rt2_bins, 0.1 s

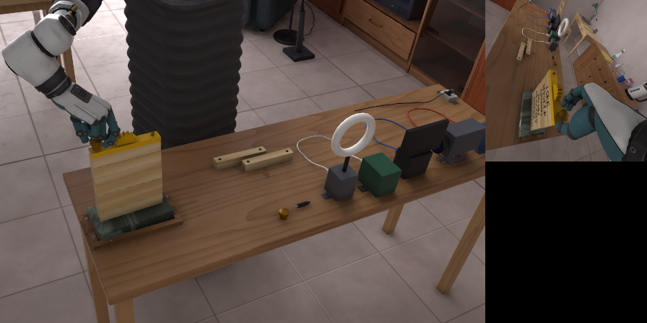R 451 -587 273, 0 0 -100, 69 72 0, 30, tips 16 24 125, 24 69 125, 6 69 125, -10 40 66, -21 39 59. Base. Camera 1296 -976 968, -55 54 -63, 65 75 8

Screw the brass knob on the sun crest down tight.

0 128 128 128 128 128 127 181 128 131 128 128 126 128 128 126 128 128 128 128 128 128 128 128 128 128
